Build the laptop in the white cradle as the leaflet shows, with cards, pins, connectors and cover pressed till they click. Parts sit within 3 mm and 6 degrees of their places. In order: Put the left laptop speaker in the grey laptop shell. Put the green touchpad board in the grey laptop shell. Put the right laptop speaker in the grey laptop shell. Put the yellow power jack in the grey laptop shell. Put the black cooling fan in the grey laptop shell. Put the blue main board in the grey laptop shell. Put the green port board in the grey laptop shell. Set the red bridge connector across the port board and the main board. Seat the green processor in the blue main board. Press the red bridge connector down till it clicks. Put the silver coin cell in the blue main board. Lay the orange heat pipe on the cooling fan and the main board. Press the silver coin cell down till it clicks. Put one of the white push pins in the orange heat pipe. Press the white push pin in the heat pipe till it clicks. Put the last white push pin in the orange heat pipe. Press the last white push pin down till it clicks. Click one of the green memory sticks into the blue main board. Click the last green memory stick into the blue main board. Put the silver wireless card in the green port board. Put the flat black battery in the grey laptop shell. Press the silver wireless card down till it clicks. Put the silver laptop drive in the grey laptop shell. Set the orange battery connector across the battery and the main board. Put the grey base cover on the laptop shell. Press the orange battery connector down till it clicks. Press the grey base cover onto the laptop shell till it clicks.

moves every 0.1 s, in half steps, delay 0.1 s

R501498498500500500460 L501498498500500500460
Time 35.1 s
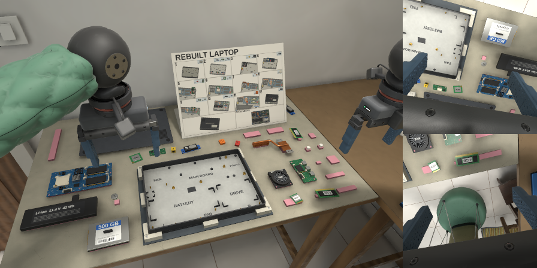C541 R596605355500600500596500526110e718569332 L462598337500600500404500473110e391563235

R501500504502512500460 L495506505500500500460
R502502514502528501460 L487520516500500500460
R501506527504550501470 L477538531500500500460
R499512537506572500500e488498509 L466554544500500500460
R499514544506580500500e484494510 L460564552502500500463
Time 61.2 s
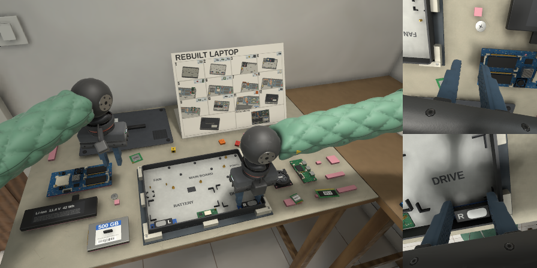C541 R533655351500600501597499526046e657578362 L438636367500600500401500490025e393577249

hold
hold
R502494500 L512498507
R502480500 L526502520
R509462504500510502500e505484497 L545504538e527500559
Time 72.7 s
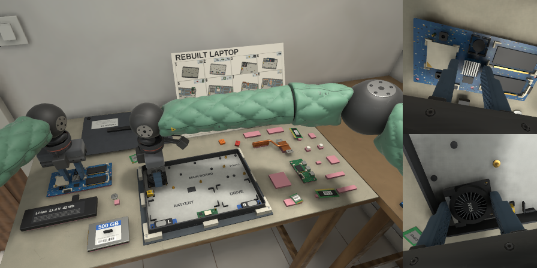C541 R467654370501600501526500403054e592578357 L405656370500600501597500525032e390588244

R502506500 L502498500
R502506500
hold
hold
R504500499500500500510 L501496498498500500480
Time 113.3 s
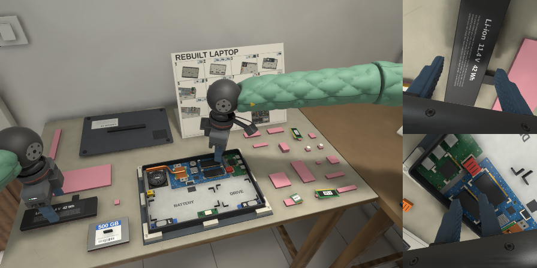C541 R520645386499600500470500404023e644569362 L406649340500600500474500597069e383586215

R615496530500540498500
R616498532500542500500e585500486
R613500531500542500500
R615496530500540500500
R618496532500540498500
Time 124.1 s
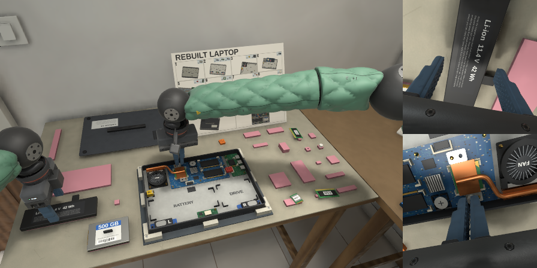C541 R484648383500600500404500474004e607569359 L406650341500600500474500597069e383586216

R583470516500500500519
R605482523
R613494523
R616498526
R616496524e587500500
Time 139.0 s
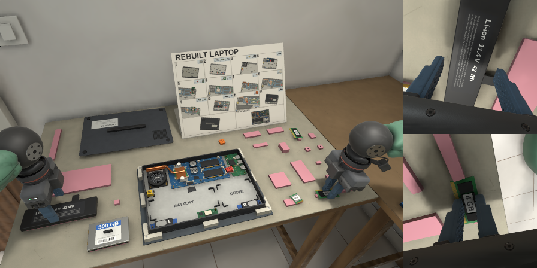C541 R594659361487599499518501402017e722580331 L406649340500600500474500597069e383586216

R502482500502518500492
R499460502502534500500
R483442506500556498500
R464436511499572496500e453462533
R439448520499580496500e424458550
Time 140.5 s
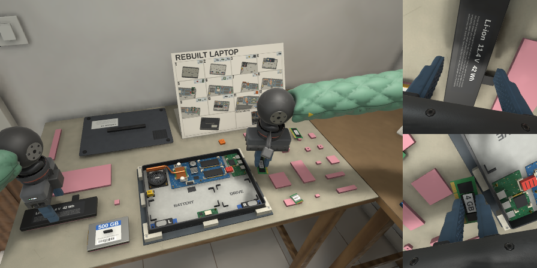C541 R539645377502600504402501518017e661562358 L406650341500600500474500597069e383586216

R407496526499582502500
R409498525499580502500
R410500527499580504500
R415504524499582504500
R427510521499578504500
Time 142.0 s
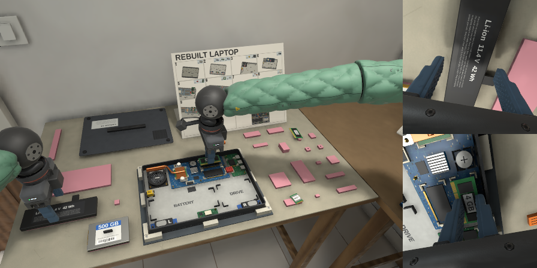C541 R507652387500600500475500597017e628566361 L406649341500600500474500597069e383586216

R501506498
R501506498
R504506499
R502506500
hold
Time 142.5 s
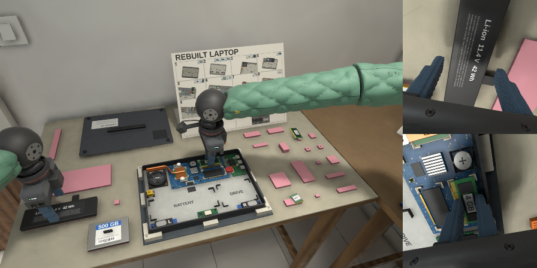C541 R507654387500600500475500597017e628567362 L406649340500600500474500597069e383586216

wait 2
R503506497
R503512497
R504520499e482516503
R502528500
R502528500
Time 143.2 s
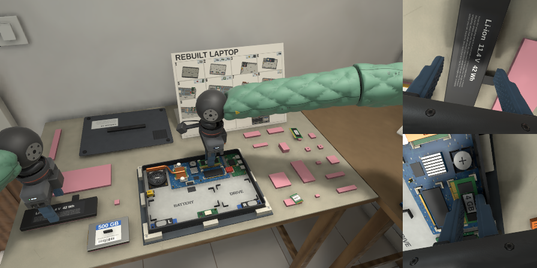C541 R507654387500600500475500597017e627567362 L406649340500600500474500597069e383586216

R502526500
R502514500
R502502500
R502500500
hold
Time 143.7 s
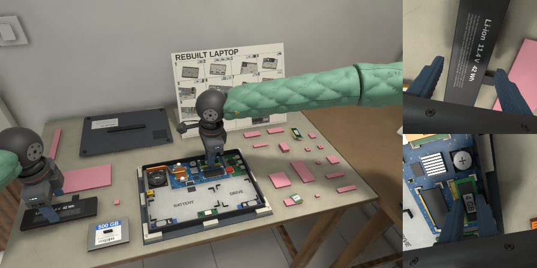C541 R507654387500600500474500597017e627567361 L406650341500600500474500597069e383586216

R503498497
hold
R501498498500500500510
R501498498500500500504
hold
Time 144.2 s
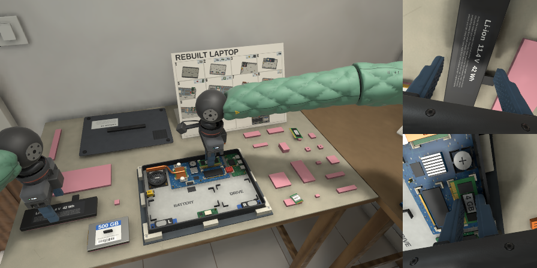C541 R507654387500600500475500597025e627566361 L406649341500600500474500597069e383586216

hold
R502496500500498500500
R502478500500492502500
R509458502500482502500
R535452514499472502500
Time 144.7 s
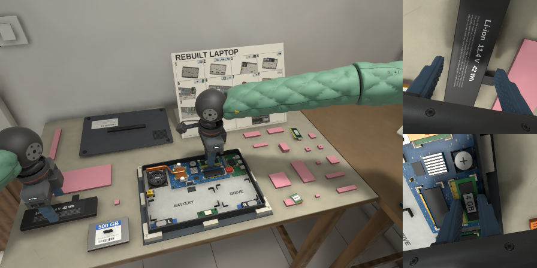C541 R507652387500600500470500595021e629565361 L406649341500600500474500597069e383586216

R561458530499464504503
R585474542499462504500
R597486549497460503500
R600496551497458503500
R597498549497460503500
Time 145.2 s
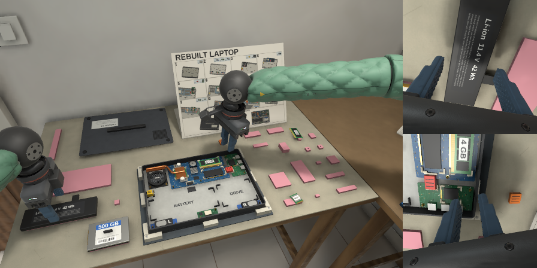C541 R526645397497600498439500580024e650567361 L406649341500600500474500597069e383586216

R599498549499460502500e561522495
R600498551499460502500e554522494
R599496549496460501500e550522493
R599498549496460501500
R599498549497460503500
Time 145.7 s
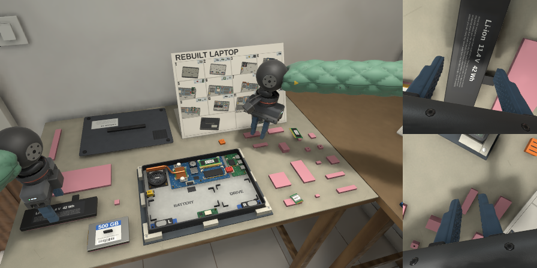C541 R553644411496600493414500551024e669571358 L406649340500600500474500597069e383586215

R599498549496460501500
R602496552498460500500
R597500547498460500500
R592506545496460501500e519518495
R578514538496462499500
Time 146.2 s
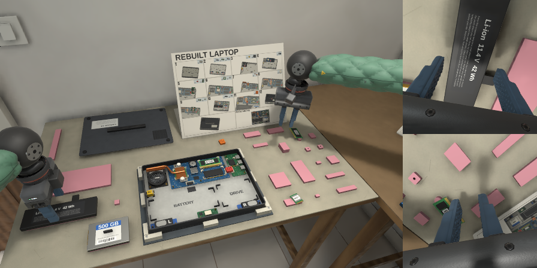C541 R579645425498599489401500516024e682576354 L406649341500600500474500597069e383586215

R552522526498468499500
R530528513498476500500
R511518503500488500500
hold
hold
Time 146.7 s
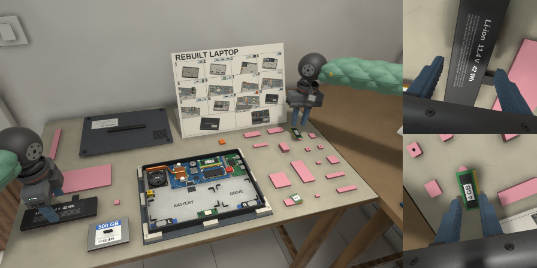C541 R589651430501599487400500494024e683579354 L406649341500600500474500597069e383586215

hold
R505516495
R504536491500502500500
R504536491
R503524495
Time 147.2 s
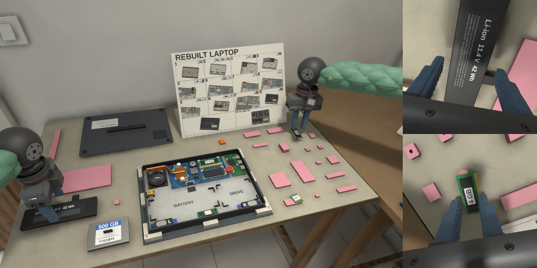C541 R589656429501599487400501495024e684581354 L406649341500600500474500597069e383586215

R501514498
R501506496
R501500498
R501500498500500502486
hold
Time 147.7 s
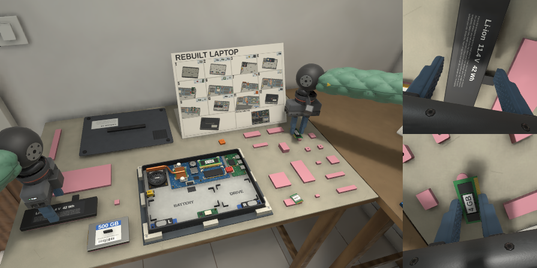C541 R589659429501599487400501495024e684582354 L406649340500600500474500597069e383586215

hold
hold
R501496498500498500500
R501478498500488500492
R499456496502478500500
R480436485502464501500
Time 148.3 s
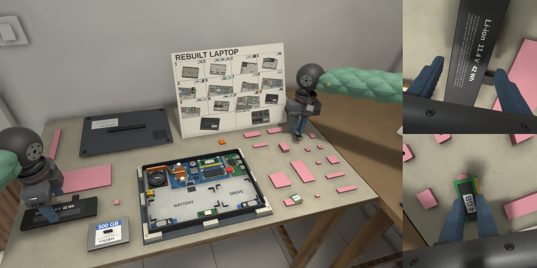C541 R589656429502599487401500489017e684581354 L406649341500600500474500597069e383586215

R457434468502452501500e469472508
R432452453504448501500
R415474441504448501500
R406490437502448501500
R406496437503448503500
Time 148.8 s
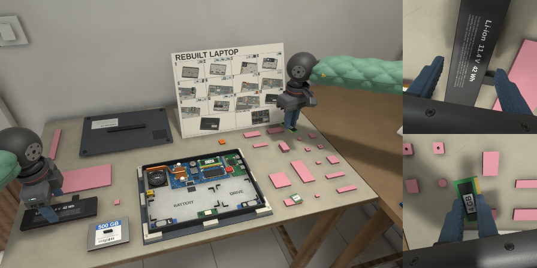C541 R572644418505600493416501446017e676575356 L406649340500600500474500597069e383586215

R407498435503450503500e433504521
R405498434501448504500e429502520
R406496437501448504500e426504519
R407498437501450504500e426506517
R403496434501448506500
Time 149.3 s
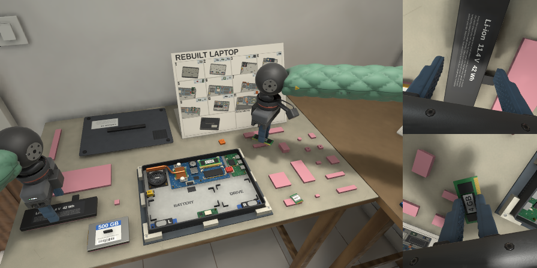C541 R546645401505600497451500413017e660574360 L406649340500600500474500597069e383586215

R405496436501448506500
R405498436501448504500
R407498437501450504500
R412502440501448506500
R425510447500450506500e427518506
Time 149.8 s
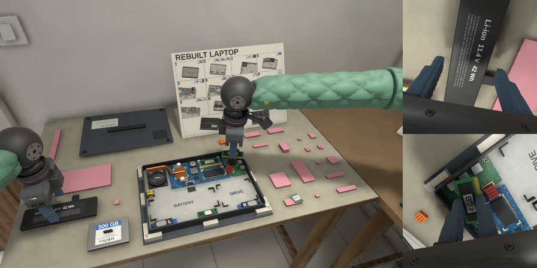C541 R519645383502600500498500400017e641575363 L406649341500600500474500597069e383586216

R452522465499460504500
R475526482499472502500
R492518492500484502500
hold
hold
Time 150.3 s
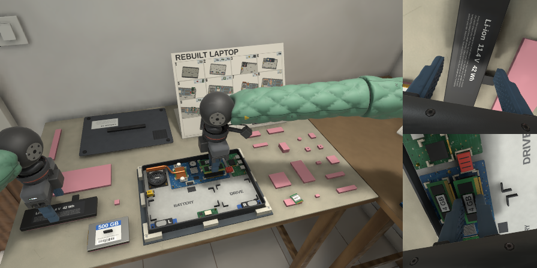C541 R509650377500600500526500403017e635578363 L406649341500600500474500597069e383586216

hold
R501504498
R501510498498502499500
R504512499
R504508499
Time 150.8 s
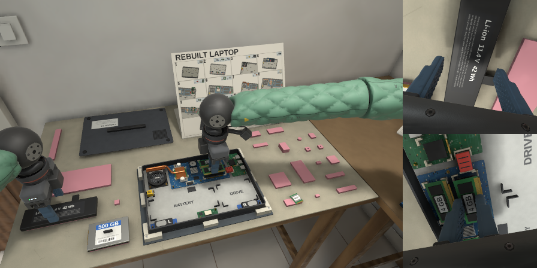C541 R509652376500600499525499403017e634580364 L406649340500600500474500597069e383586216

R503506497
R501506498
R502506500
R502504500
hold
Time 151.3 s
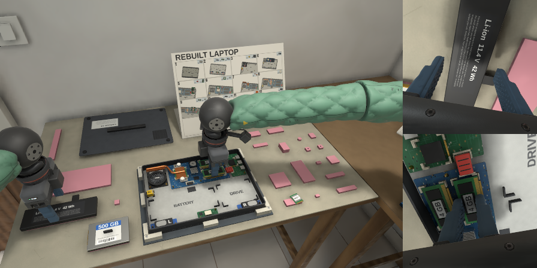C541 R509654377500600499525499403017e634581364 L406649340500600500474500597069e383586216

hold
R501506498
R501510498
R503520497
R503528497
R501528498500500500500
R501526498
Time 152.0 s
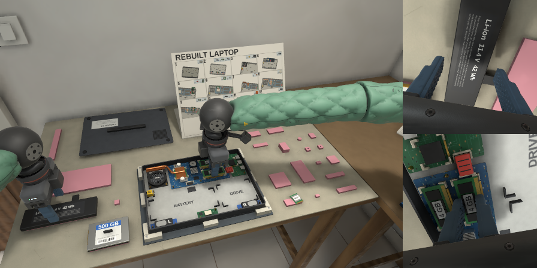C541 R509654376500600500525500403017e634581364 L406649340500600500474500597069e383586216

R501514498
R502502500
R501500498
R503498497
hold
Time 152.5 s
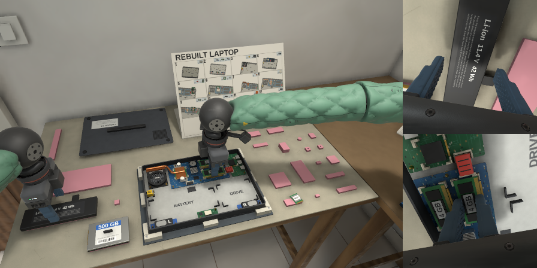C541 R509654377500600500525500403017e634581364 L406650341500600500474500597069e383586216

hold
R501498498500500500510
R501498498500500500504
hold
hold
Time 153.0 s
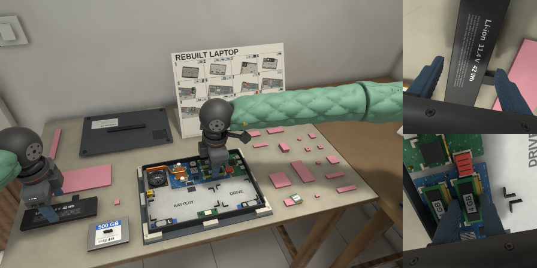C541 R509654376500600500525500403027e634581364 L406649340500600500474500597069e383586216

hold
hold
R504494499
R504476499500498500500
R509456496500496500500
R539450484500494500500
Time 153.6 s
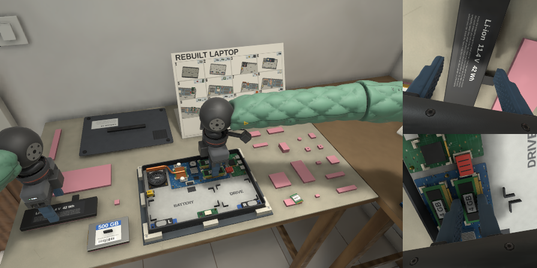C541 R510651377500600500526500403021e635579364 L406649341500600500474500597069e383586216

R576460472500492500504
R600476464500492500500e589490492
R612488461498492500500e596496488
R613496459498492500500e603506484
R617498458500492500500e606510479
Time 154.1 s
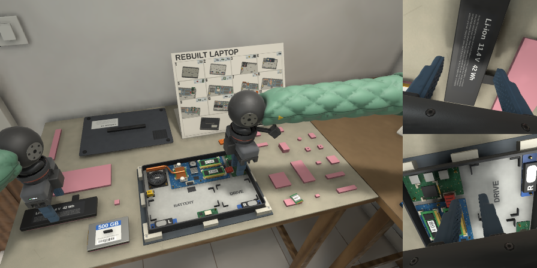C541 R533644368500600500533500406025e662575360 L406649340500600500474500597069e383586216

R615498458500492500500e603508474
R615500458498492499500e599504468
R604504461498492499500
R592508466500492500500
R564520475500492500500
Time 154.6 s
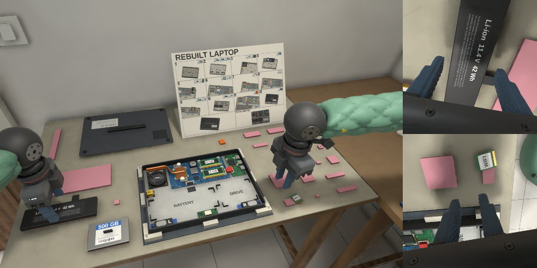C541 R562645358500600500540500408025e690576351 L406649340500600500474500597069e383586215

R538528486
R515518494
R506504499
hold
hold
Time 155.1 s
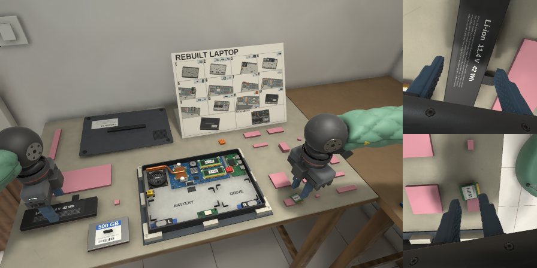C541 R569650355500600500543500410025e694579349 L406650341500600500474500597069e383586216

R504516499500498500500
R502536500
R502538500
R502526500
R501514498
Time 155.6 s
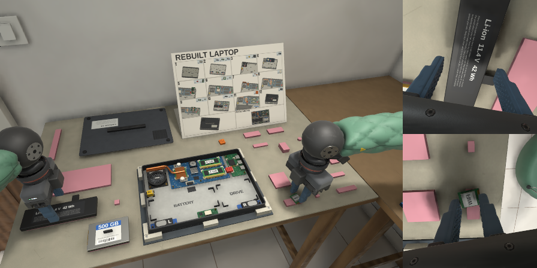C541 R569656356500600500543500410025e694583350 L406649341500600500474500597069e383586216

R501506498
hold
hold
R502500500500500500486
hold
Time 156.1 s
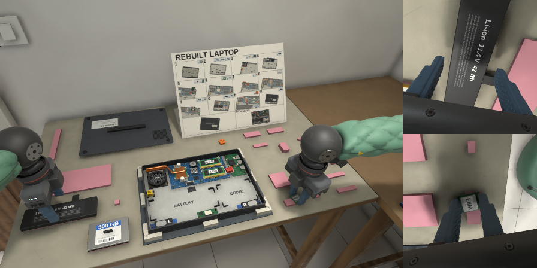C541 R569658356500600500543500410025e694583350 L406649340500600500474500597069e383586216

hold
hold
R502498500
R502480500500502500492e490486502
R499458502e490478502
R479440514500504500500e474476511
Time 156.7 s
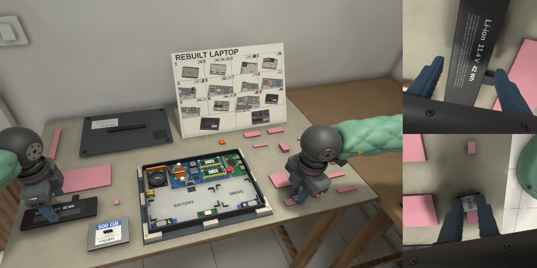C541 R569655356500600500543499410019e694580350 L406650341500600500474500597069e383587216

R457440527500508500500e452476521
R435456545500508500500e425480530
R420476558500508500500e412494535
R411488564502508500500e400500536
R411496564502508501500
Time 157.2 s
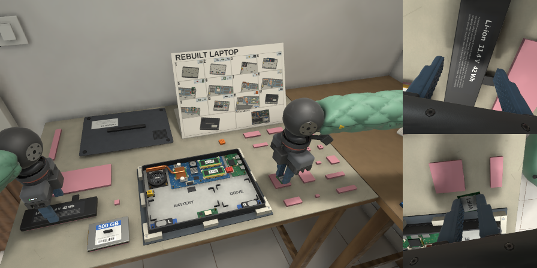C541 R553645367501600499537499407019e675575357 L406649341500600500474500597069e383586216

R413498564502508501500
R415498563502508501500
R423504555502508501500
R434512548500508502500
R455522534500506502500
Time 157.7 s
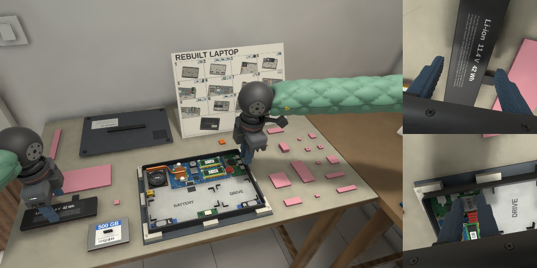C541 R530645383501600499530499404019e652578362 L406649341500600500474500597069e383587216

R478528518502504500500
R493518506
hold
hold
hold
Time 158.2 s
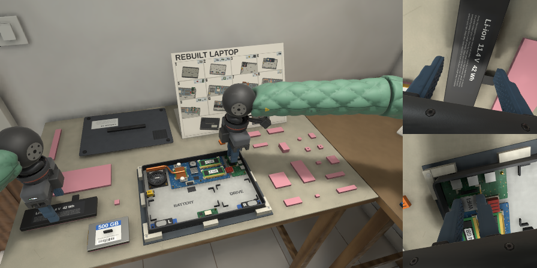C541 R524650387501600500527500404019e648580363 L406649341500600500474500597069e383586215

R504504499500502502500e492508502 L501514498
R504512501500504502500e492510502 L500530498
R504512499500504502500 L500534498
R502510500 L501528498
R502506500 L504514499
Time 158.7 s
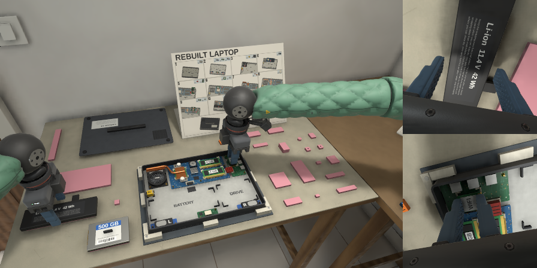C541 R525653387500600500525500403019e649580363 L405656340500600500474500597069e383588216

R501504498 L504504499
R503504497
R504504499
R502504500
hold
